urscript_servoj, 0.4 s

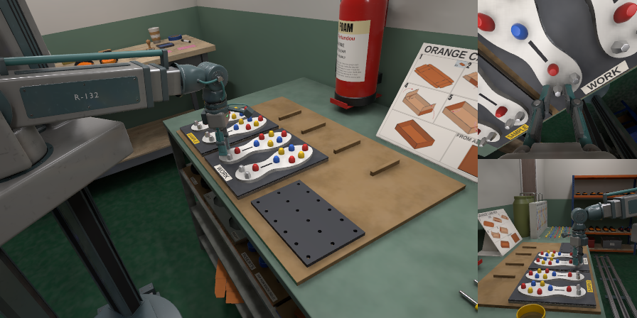R joints -64 79 22 22 0 -79 -134, 264 446 56, 0 0 -100, 32 -95 0, 23. Torso joints 706. Base. Camera 740 -208 525, -46 70 -54, 87 47 -12
servoj([-1.1255, 1.3861, 0.022, 0.022, -0.0034, -1.3874, -2.3371])
rq_move(193)
set_torso([0.706])
set_base([0.000, 0.000, 0.0000])

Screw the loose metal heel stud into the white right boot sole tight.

rq_move(255)
